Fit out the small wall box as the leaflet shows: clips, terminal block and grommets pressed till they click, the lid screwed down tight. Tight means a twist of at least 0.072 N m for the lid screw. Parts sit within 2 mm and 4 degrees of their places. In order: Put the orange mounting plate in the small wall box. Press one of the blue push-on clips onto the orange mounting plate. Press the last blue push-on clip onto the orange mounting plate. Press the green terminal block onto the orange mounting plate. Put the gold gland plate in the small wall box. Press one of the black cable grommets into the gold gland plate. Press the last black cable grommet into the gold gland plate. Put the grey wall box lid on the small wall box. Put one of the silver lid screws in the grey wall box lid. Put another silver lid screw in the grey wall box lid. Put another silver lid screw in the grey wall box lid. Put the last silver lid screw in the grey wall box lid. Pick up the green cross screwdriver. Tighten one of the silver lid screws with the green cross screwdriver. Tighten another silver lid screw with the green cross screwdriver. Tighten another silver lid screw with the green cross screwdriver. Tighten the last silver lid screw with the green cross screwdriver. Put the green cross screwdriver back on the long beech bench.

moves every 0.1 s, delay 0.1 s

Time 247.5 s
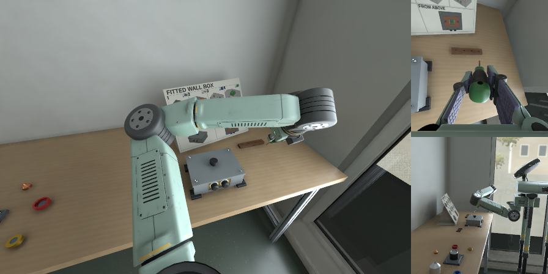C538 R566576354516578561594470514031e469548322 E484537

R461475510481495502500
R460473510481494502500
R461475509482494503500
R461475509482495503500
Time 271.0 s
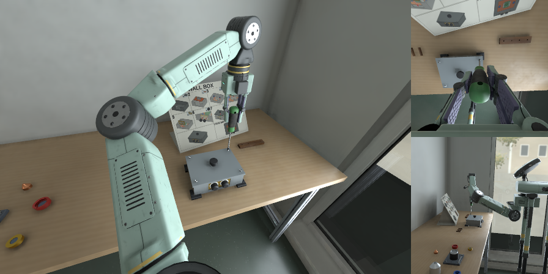C538 R527562363500600500599500512031e461540315 E484537

R500502500500561500500e500501500
R500502500500560500500e500500500
R500502500500561500500
R500502500500560501500e500500500
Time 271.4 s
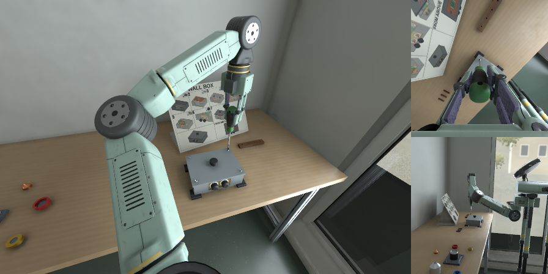C537 R527562363500600500570500429031e461540315 E484537

R500502500500560501500e500500500
R500502500500560500500e499497498
R500502500500560500500
R500502500500561501500e500498499
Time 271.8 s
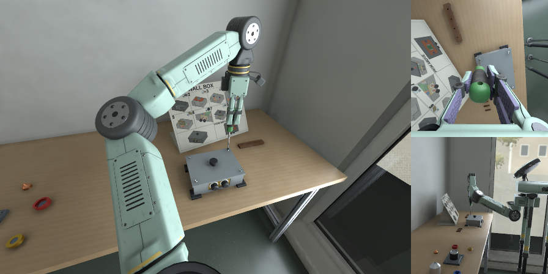C537 R527562362500600500490500401031e461540315 E484537

R500502500500560501500
R499502501500559500500e498500499
R499502501500561500500e499501500
R500502500500561500500e499497498
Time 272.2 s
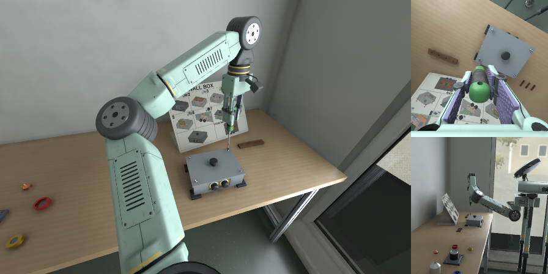C537 R527562362500600500416500446031e461540315 E484537

R500502500500556500500e499499499
R500497500500535500500
R500493501500509500500
R501493501500477500500
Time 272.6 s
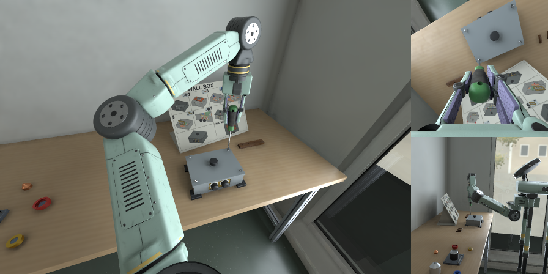C538 R527562362500600500402500518031e461540315 E484537

R501496500500453500500
R500498500500442500500
R500499500500441500500e499489493
R501499500500440500500
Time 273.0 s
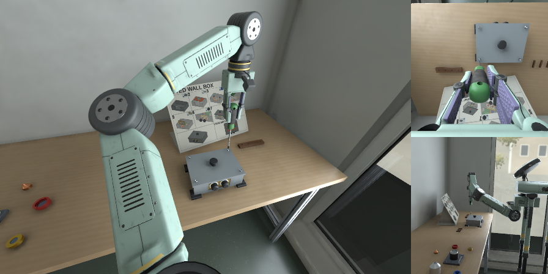C538 R527560363500600500407500463031e461535312 E484537

R501499500500441500500
R501498500500440500500e501493495
R500498500501441500500e500499499
R500500500500441500500e500500500
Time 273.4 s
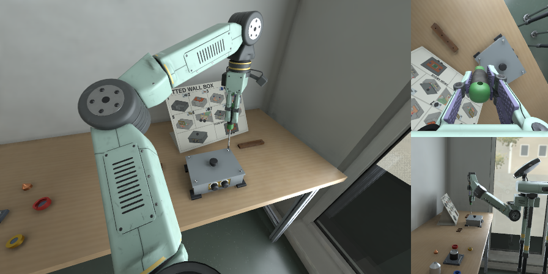C537 R528560363500600500471500404031e462530310 E484537

R501499500500441500500e501501501
R501499500500440500500e501499500
R500499500500441500500e500501501
R500499500500440500500e500499499
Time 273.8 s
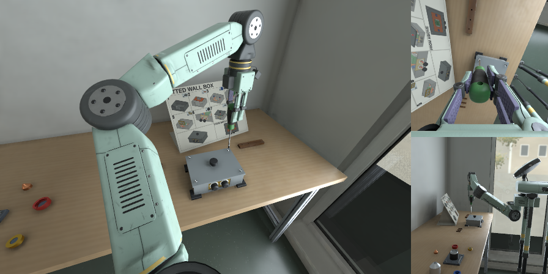C538 R528559363500600500556500417031e462530310 E484537

R501499500500440500500e501501500
R501499500500440500500e501501501
R500499500500440500500e500500500
R500499499500439500500e500498499
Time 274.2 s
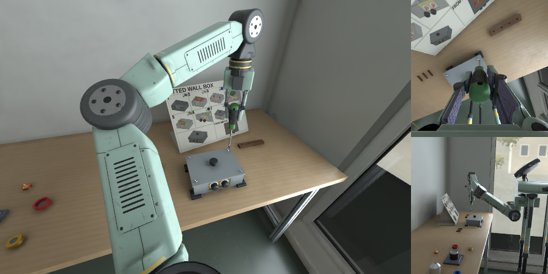C538 R528559363500600500600500492031e462530310 E484537

R501499499500441500500e500498499
R501499500500440500500e500499499
R500500500500442500500e500503502
R500500500500447500500
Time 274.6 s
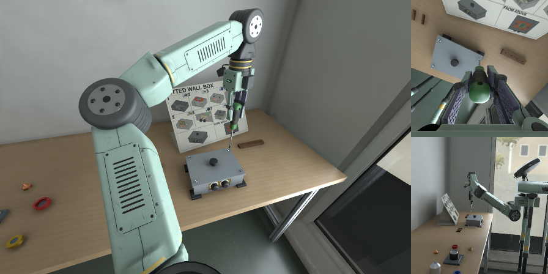C538 R528559362500600500568500573031e462530310 E484537

R500500500500456500500
R500499499500475500500
hold
hold
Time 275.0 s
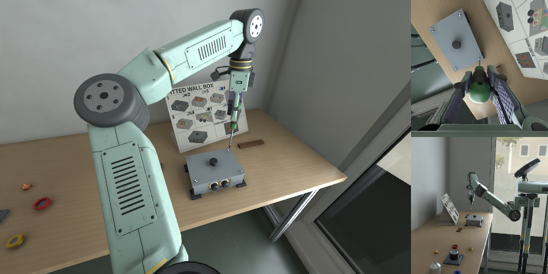C537 R528559362500600500513500599031e462527308 E484537

R499500501500500500500
hold
hold
R498503500
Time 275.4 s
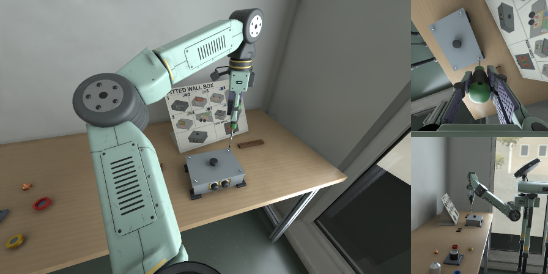C538 R528559362500600500512500599031e462527308 E484537

R496507500
R496510500
R498509500500501500500e495507503
R500505500500508500500
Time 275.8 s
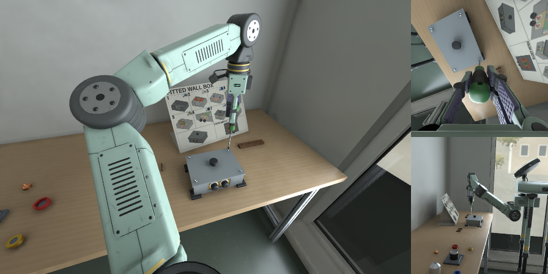C538 R527561363500600500512500599031e461528307 E484537

R500502501499518500500
R500502501499535500500
R500502501500550500500
R500502500500558500500
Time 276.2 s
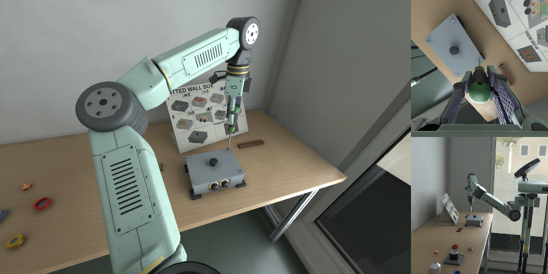C537 R527562363500600500539500592031e460532310 E484537

R500502501500558500500
R500502501499560500500
R500502500499559500500
R500502500500558500500e501507504
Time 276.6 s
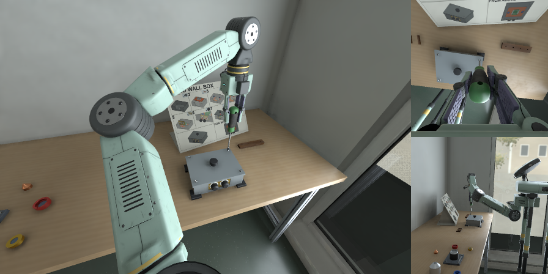C537 R527562363500600500595500530031e461538314 E484537

R500502500500559500500e500502501
R501502500500559501500e500499499
R501502500500560501500
R500502500500560501500e501499500
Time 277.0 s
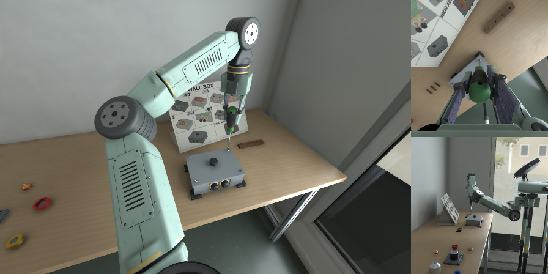C537 R527562363500600500585500448031e461540315 E484537

R500502500500559500500
R500502500500559500500e499497498
R500502500500559501500
R500502500500560501500e500498499
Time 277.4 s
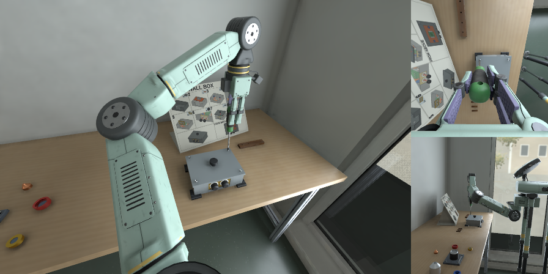C537 R527562363500600500514500401031e461540315 E484537

R500502500500558501500e499500499
R499502500500558500500e499501500
R499502500500559500500e499501500
R500502500500560500500e498500499
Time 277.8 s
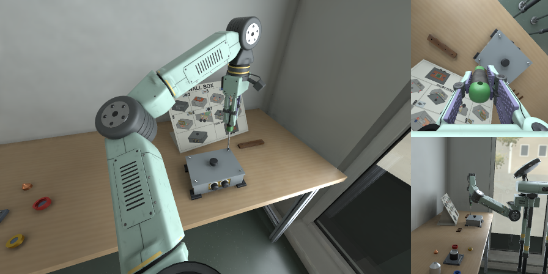C537 R527562362500600500434500425031e461540315 E484537

R500502500501557500500e498499499
R500502500501547500500
R500502500500539500500e499500499
R500502501500535500500e499496497
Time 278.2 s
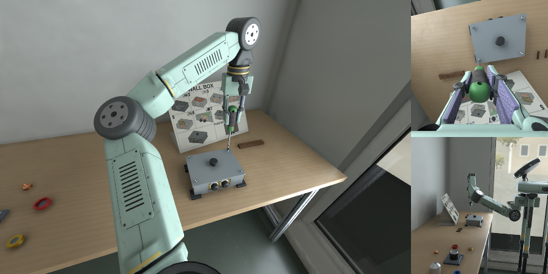C537 R527562362500600500400500497031e460541315 E484537

R500502501500532500500
R500502500500520500500
R500502500500508500500
hold
